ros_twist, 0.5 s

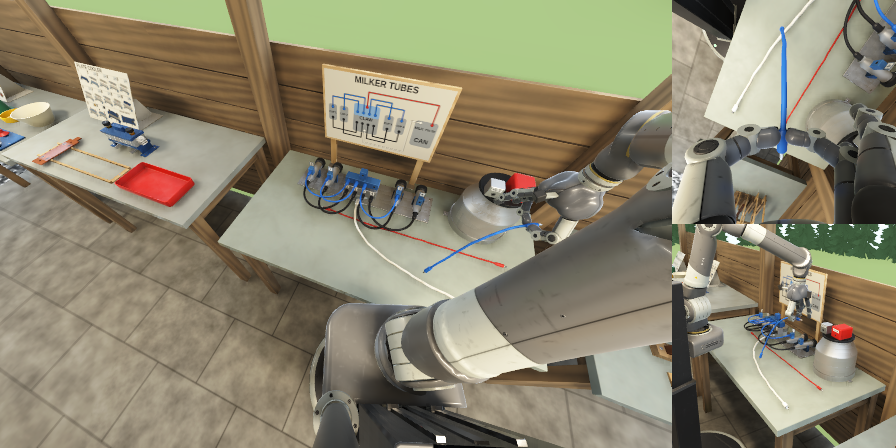R 367 -350 353, 3 6 -100, 99 12 4, 5, tips 0 -16 156, 30 94 177, 0 12 159, -30 94 177. Base. Head 2 56. Camera 11 159 863, 56 2 -83, 3 -100 0

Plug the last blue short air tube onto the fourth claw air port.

twist: {linear: {x: 0.069, y: 0.279, z: -0.007}, angular: {x: 0.11, y: -0.13, z: 0.68}}
gripper: {position: 0.000}
thumb: {thumb_x: 0.000, thumb_y: 0.000, thumb_z: 0.000}
index: {index_x: 0.000, index_y: 0.000, index_z: 0.000}
middle: {middle_x: 0.000, middle_y: 0.000, middle_z: 0.000}
ring: {ring_x: 0.000, ring_y: 0.000, ring_z: 0.000}
cmd_vel: {linear: {x: 0.000, y: 0.000}, angular: {z: 0.000}}
head: {pan: 0.00, tilt: 0.00}
